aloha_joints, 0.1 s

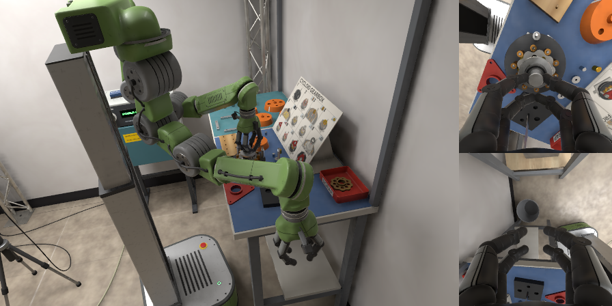R joints 64 -18 79 46 138 130 -96, 286 -576 131, 10 -2 -99, -97 24 -10, 25, tips 18 -20 146, 18 21 147, -18 21 147, -18 -20 147. L joints -39 -15 66 59 124 143 0, 400 -64 122, 0 0 -100, 96 29 0, 18, tips 18 17 146, 18 -17 146, -18 -6 142, -18 6 142. Torso joints 773. Base. Camera 9 -951 759, 27 79 -56, 92 -38 -11
[-0.686, -0.253, 1.160, 1.022, 2.161, 2.495, -0.003, 0.15, 0.018, 0.017, 0.146, 0.018, -0.017, 0.146, -0.018, -0.006, 0.142, -0.018, 0.006, 0.142, 1.121, -0.322, 1.379, 0.807, 2.408, 2.267, -1.676, 0.20, 0.018, -0.020, 0.146, 0.018, 0.021, 0.147, -0.018, 0.021, 0.147, -0.018, -0.020, 0.147, 0.773, 0.000, 0.000, 0.000]

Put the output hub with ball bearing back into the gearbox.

[-0.688, -0.250, 1.145, 1.028, 2.169, 2.483, 0.008, 0.03, 0.018, 0.004, 0.141, 0.018, 0.002, 0.138, -0.018, 0.003, 0.138, -0.018, -0.003, 0.138, 1.122, -0.322, 1.378, 0.807, 2.408, 2.267, -1.676, 0.20, 0.018, -0.020, 0.146, 0.018, 0.021, 0.147, -0.018, 0.021, 0.147, -0.018, -0.020, 0.147, 0.773, 0.000, 0.000, 0.000]
